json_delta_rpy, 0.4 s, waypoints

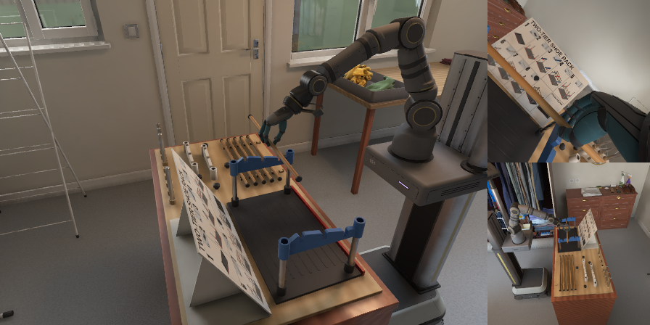R 582 -46 260, 17 0 -99, 99 1 17, 7, tips 13 30 103, 18 49 103, 3 49 102. Base. Camera 923 739 704, -26 -82 -51, -95 32 -2

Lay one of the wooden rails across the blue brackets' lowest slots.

{"arm": {"position": {"x": -51.6, "y": 152.7, "z": -38.8}, "rotation": {"roll": 0.2, "pitch": -0.4, "yaw": 0.5}, "grip": 0.01, "thumb": {"thumb_x": 1.1, "thumb_y": 10.5, "thumb_z": -3.8}, "index": {"index_x": -0.4, "index_y": -5.0, "index_z": -1.8}, "middle": {"middle_x": 0.0, "middle_y": -4.1, "middle_z": -1.7}}, "base": {"forward": 0.0, "left": 0.1, "turn_left": 0.0}}
